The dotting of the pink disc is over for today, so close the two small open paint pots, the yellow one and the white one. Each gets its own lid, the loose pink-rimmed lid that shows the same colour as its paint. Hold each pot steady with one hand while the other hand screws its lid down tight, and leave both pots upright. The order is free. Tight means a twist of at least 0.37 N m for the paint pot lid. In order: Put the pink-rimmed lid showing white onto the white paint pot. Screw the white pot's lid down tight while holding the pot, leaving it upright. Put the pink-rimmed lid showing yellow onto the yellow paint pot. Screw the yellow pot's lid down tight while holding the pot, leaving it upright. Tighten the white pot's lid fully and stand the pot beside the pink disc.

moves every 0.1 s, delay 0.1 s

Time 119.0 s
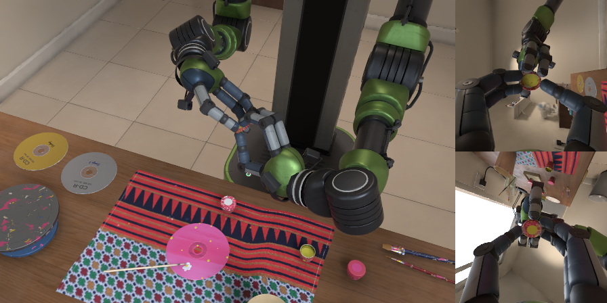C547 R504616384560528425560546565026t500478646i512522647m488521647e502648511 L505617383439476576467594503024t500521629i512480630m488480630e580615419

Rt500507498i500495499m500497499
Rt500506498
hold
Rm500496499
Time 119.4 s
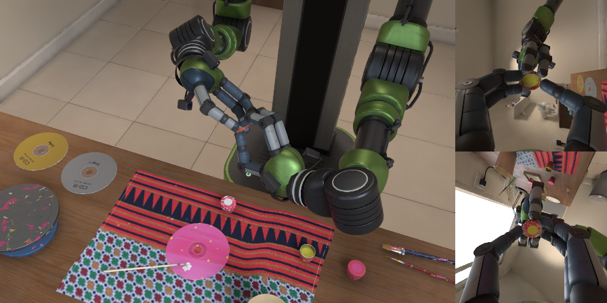C547 R504616384560528425560546565025t500479645i512522647m488522647e502648511 L505617383439476576467594503024t500521629i512480630m488480630e580615419

hold
hold
Lt500498499i500502499m500501499
Lt500501500i500501500m500501500
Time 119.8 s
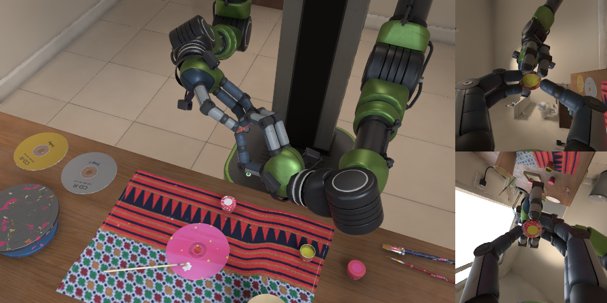C547 R504616384560528425560546565025t500479645i512522647m488522647e502648511 L505617383439476576467594503024t500521629i512480630m488480630e580615419

Lt500502500i500498500m500498500
Lt500503500i500497500m500497500
Lt500503500i500495500m500496500
Lt500507500i500493500m500492500
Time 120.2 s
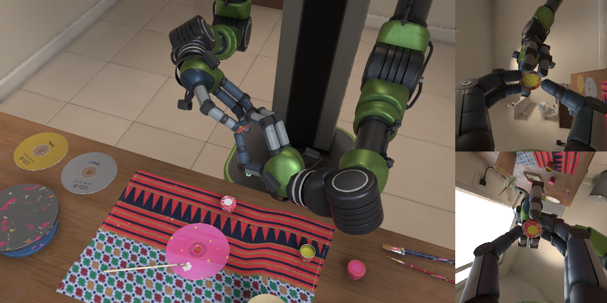C547 R504616384560528425560546565025t500480645i512522647m488522647e502648511 L505617383439476576467594503029t500524629i512478631m488478630e580615419

Lt500505500i500494500
Lt500504500
hold
hold
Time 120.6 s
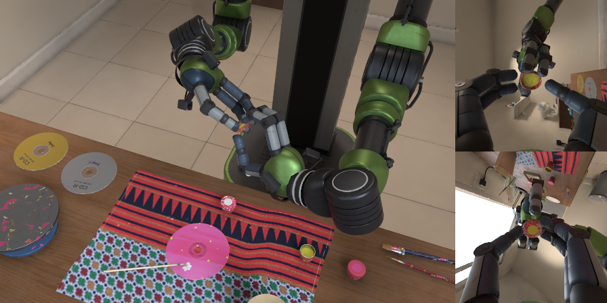C547 R504616384560528425560546565025t500480645i512522647m488522647e502648511 L505617383439476576467594503041t500530629i512472631m488471631e580615419

hold
hold
hold
hold
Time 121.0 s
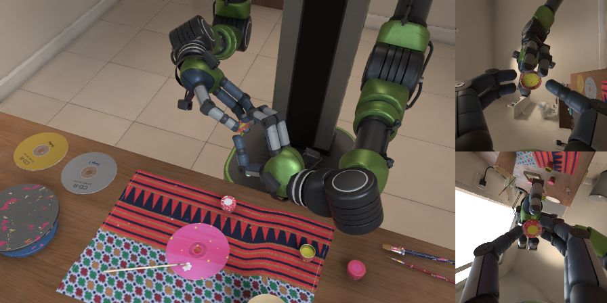C547 R504616384560528425560546565025t500480645i512522647m488522647e502648511 L505617383439476576467594503042t500530629i512471631m488471631e580615419

R499499502 L502499500
R497498505 L504500497
R494496509 L510501495498499502500
R490494514 L517501495496498505500
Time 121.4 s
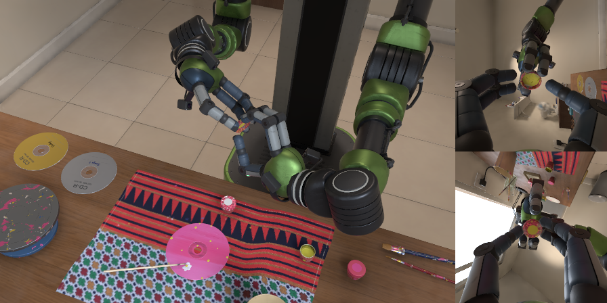C547 R504616384560528425560546565025t500480645i512522647m488522647e502648512 L506617382439476576467594503042t500530629i512471631m488471631e580615419

R490493515501499501500 L529501500492496511500
R493493511503499503500 L542499509488494517500
R505494497507498507500 L554497520485492523500
R521498478512498513500 L563495528484489527500
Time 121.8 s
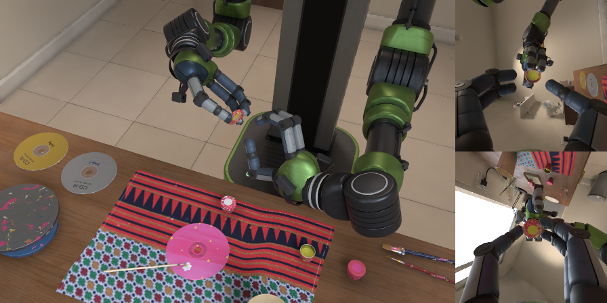C547 R501614388560530426559546566025t500480645i512522647m488522647e502648512 L514618382439476575457590494042t500530629i512471631m488471631e588623424

R536504461517499517500 L568494533486488529500
R546511450522501518500 L572494535488487530500
R550517445525505518500t500505499i500494498m500495498 L573494536490486529500
R551522445528508518500t500506499i500493498 L573494536491484528500
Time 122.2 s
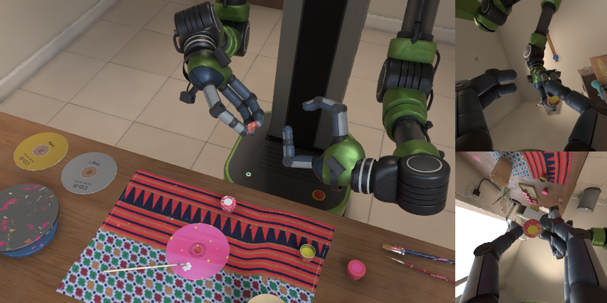C547 R511617377554552434551542575025t500480645i512522647m488522647e502644494 L535616391437469571435571474042t500530629i512471631m488471631e601638441

R550527446529511518500t500507498m500494498 L573494537493483527500
R547531449530514518500m500495499 L572494537495482527500
R544534453530515518500 L569498536500483526500
R540534457530516519500 L564504533507486525500
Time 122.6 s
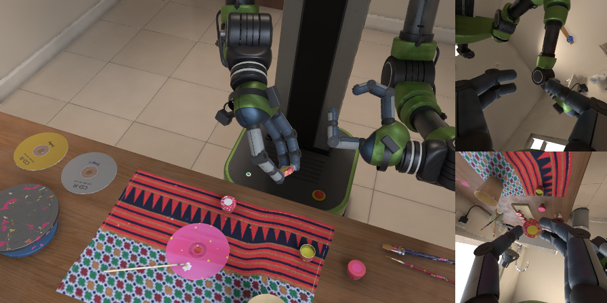C547 R525627360536579450553527580025t500479646i512521647m488521646e511633472 L557614402436456562424548456042t500530629i512471631m488471631e609646462

R534532463530514519500 L555513528515491523500
R528528469531512519500 L547521522522496522500
R522525477530510518500 L540528516526502522500
R516523484528507515500 L536531511528505523500
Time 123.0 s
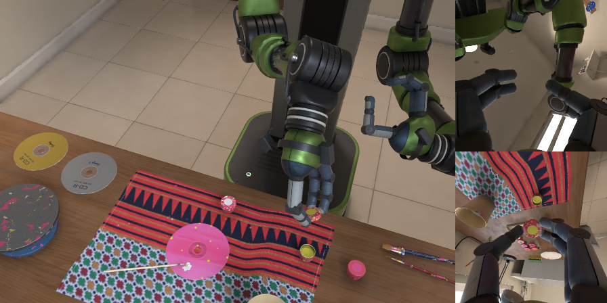C547 R536637348514596475561512579025t500480646i512521647m488521647e523613453 L575617409443433547419537454042t500530629i512471631m488471631e610649478

R510524491522505512500 L534533506529507524500
R504525497515502508500 L533534501529509525500
R501524500 L532536495528510526500
R500518502 L531537488526511527500
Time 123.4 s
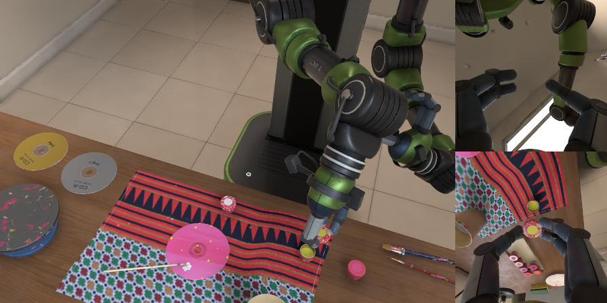C547 R539645345501600498564501577025t500480646i512521647m488521647e528596443 L586627410466410525408526471042t500530629i512471631m488471631e610649483

L529538479525511527500
L528538471524511527500
L524536467523510526500
L519530467519509522500
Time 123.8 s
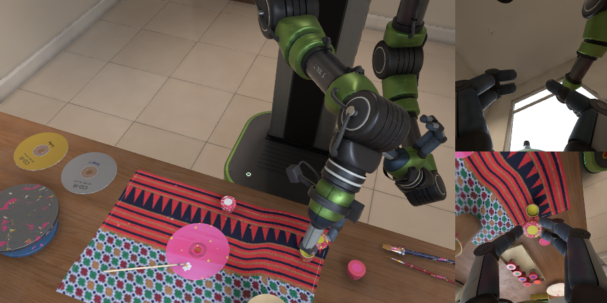C547 R539648345500600500564500577025t500480646i512521647m488521647e528595443 L596639403495400501401505486042t500530629i512471631m488471631e610649477

L513523474514507517500
L508513483
L504506492504502505500
hold
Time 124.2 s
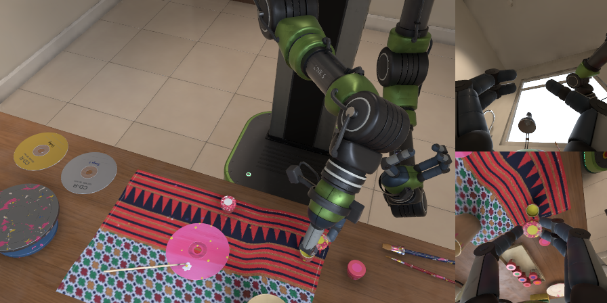C547 R539649345500600500564500577025t500480646i512521647m488521647e528595443 L601646394512402486401489493042t500530629i512471631m488471631e610648470

L500500500501500501500
hold
hold
hold
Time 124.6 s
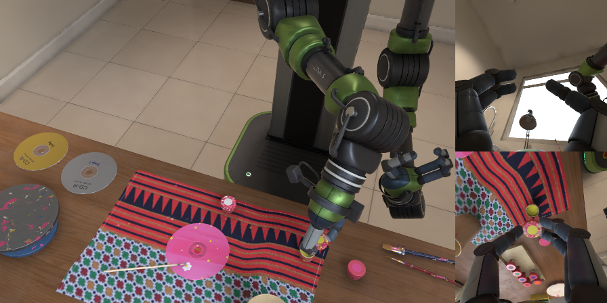C547 R539649345500600500564500577025t500480646i512521647m488521647e528595443 L601646393513402485401488493042t500530629i512471631m488471631e610648470

hold
hold
R499499502 L499499502
L498499502
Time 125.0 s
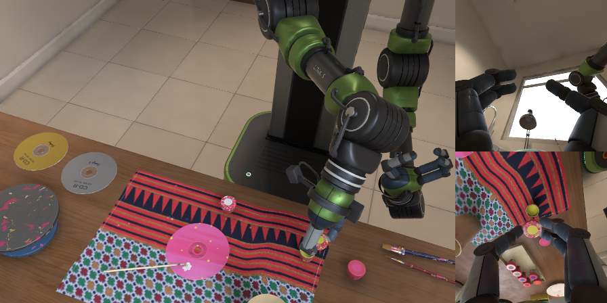C547 R539649345500600500564500577025t500480646i512521647m488521647e528595443 L601646393513402485401488493042t500530629i512471631m488471631e610648470

hold
R499498502
hold
hold
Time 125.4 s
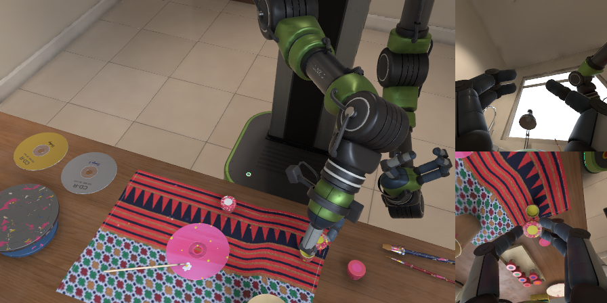C547 R539649345500600500564500577025t500480646i512521647m488521647e528596443 L601646394513402485401488493042t500530629i512471631m488471631e610648470

hold
hold
Lt500505505i500495505m500496505
Lt500518514i500482513m500483513
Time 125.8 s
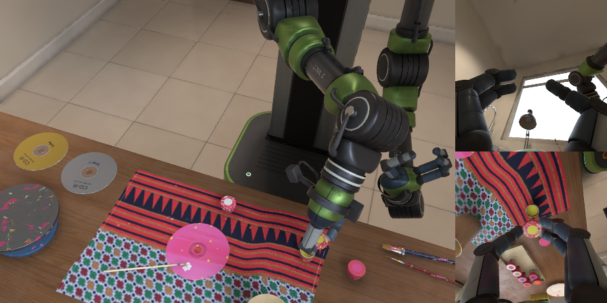C547 R539648345500600500564500577025t500480646i512521647m488521647e528596443 L601646394513402485401488493042t500530629i512471631m488471631e610648470

Lt500534516i500466516m500467516
Lt500538511i500463511m500463511
Li500477504m500476504
Lt500512500i500489500m500489500
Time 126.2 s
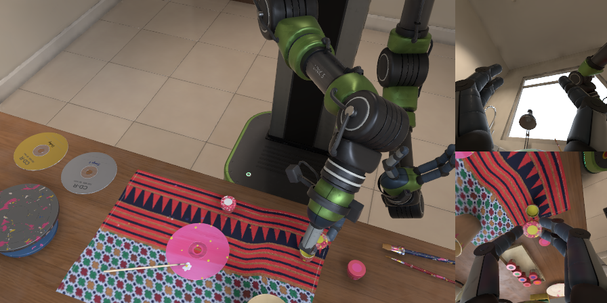C547 R539648345500600500564500577025t500480646i512521647m488521647e528596443 L601646394513402485401488493116t500567647i512434648m488435648e610648470

Lt500504499i500495499m500494499
hold
R499500502i500493498m500494498 Lt500498500i500502500m500503500
R498504503501497500500t500508498i500492498m500493498 Lt500489500i500512500m500512500
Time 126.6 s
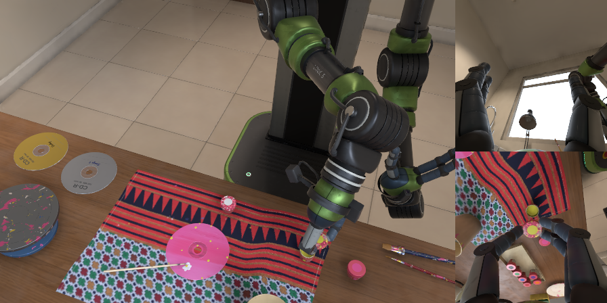C547 R539648345500600500564500577024t500480646i512521647m488521647e528596443 L601646394513402485401488493126t500574646i512427647m488426646e610648470

R496511505501493500500i500492497 Lt500489500m500512500
R494519507502488500500 Lt500490499i500510499m500510499
R493526508502485500500 Lt500490499i500510499m500511499
R493527507502486500500 Lt500489500i500511500m500511500
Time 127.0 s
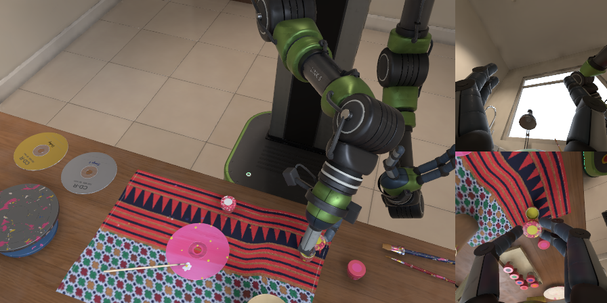C547 R538652346500600501558499582024t500479646i512521646m488521646e527599444 L601646394513402485401488493104t500562646i512441647m488441647e610648470

R495524505 Lt500488500i500512500m500512500
R497519504 L500499501t500488500i500512500m500513500
R499514503500498499500 Lt500489500i500512500m500512500
R499510502 Lt500489500i500512500m500512500
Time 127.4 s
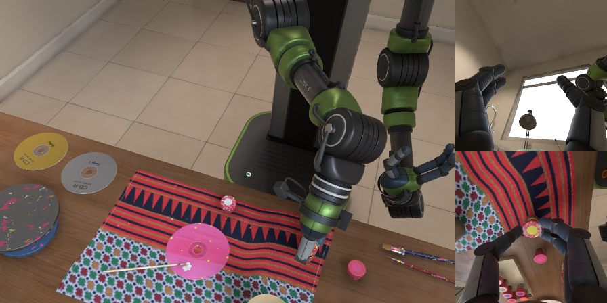C547 R536660347499600503549498587024t500479646i512521646m488520646e525602446 L601646394513402485401488493076t500548646i512455647m488455646e610648470

R499507501 Lt500488500i500512500m500512500
R499504501500503500500 Lt500488500i500511500m500511500
R499501501499506500500 Lt500495500i500505500m500505500
R499500502500511500500 Lt500495500i500505500m500504500
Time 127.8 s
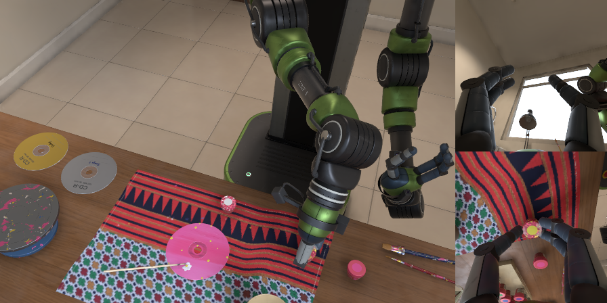C547 R536662347500600503550498587024t500479646i512521646m488521646e525602445 L601646394513402485401488493049t500534646i512468647m488468647e610648470

R499500502500514500500 Li500502500
R499500502500516500500 Li500502500
R499500502500516500500 Lt500497499i500502499m500502499
R499497502500512500500 Lt500499500i500501500m500501500
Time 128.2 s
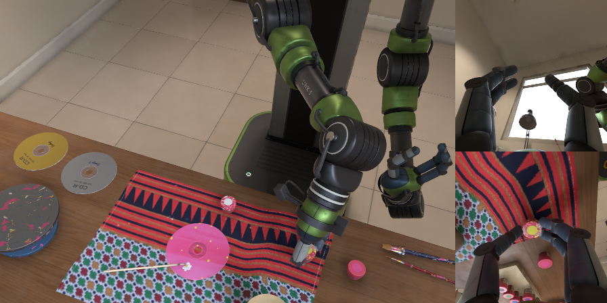C547 R536662347500600502561498579024t500479646i512521646m488520646e526598444 L601646394513402485401488493044t500531646i512470647m488471647e610648470

R499493502500508500500
R499486502
R500478502t500510497i500494499
R500474502
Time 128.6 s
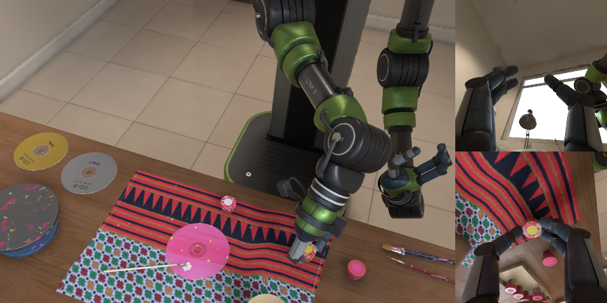C547 R536660347501600502568498573024t500479646i512521646m488520646e527597443 L601646393513402485401488493042t500530646i512471647m488471646e610648470

R500474502
R499480501
hold
R499494501t500506498i500494498m500495498
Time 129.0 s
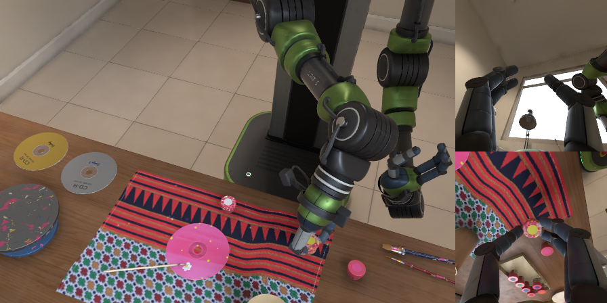C547 R536653348501600502568498573024t500480646i512521647m488521646e527597443 L601646394513402485401488493042t500530646i512471647m488471646e610648470

hold
hold
hold
hold
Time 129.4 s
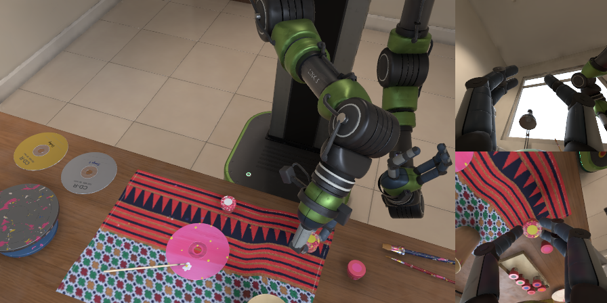C547 R536652347501600502568498573025t500479646i512521646m488521646e527597443 L601646394513402485401488493042t500530646i512471647m488471646e610648470

hold
hold
hold
hold
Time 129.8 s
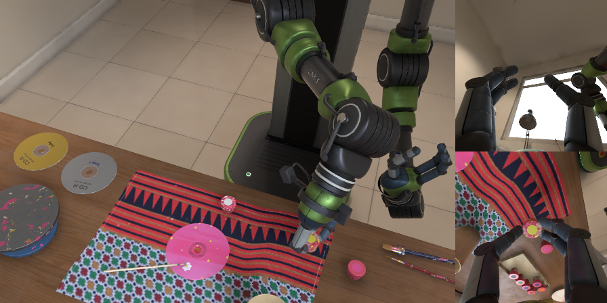C547 R536652347501600502568498573025t500479646i512521646m488521646e527597443 L601646394513402485401488493042t500530646i512471647m488471646e610648470

hold
R504492505500498500500
R509484508500495501500
R519469514501490501500
